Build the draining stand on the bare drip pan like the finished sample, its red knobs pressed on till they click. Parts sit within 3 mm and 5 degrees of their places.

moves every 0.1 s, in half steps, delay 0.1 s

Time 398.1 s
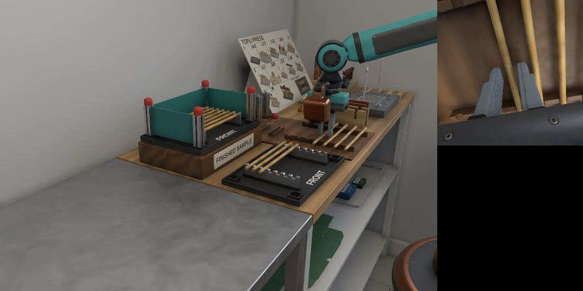C521 R577602541500600500584500446020

hold
R502498499500500500480
hold
hold
hold
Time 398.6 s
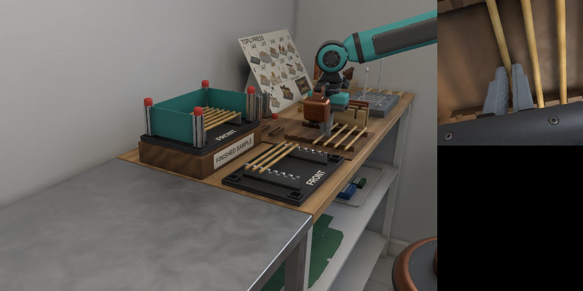C521 R577602541500600500584500446007

R502488499
R502472499
R496454491501500502500
R489442479503500505500
R473448455505500508500
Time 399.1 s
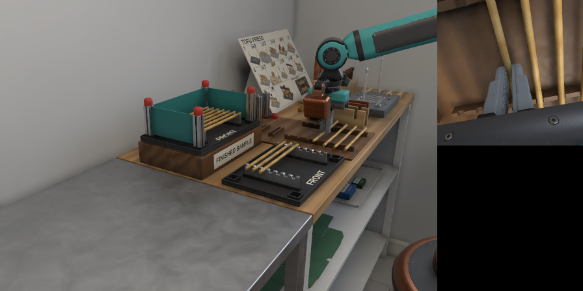C521 R577599541500600500584500446007

R454462429509502513500
R440480403511500517500
R429490386513500520500
R422494377514500522500
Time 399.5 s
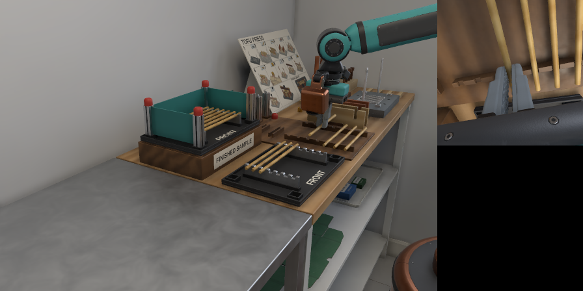C521 R571593532495600504584507446007

R420496373513500523500
R419496372513500523500
R419496372513500523500
R418496372514500525500
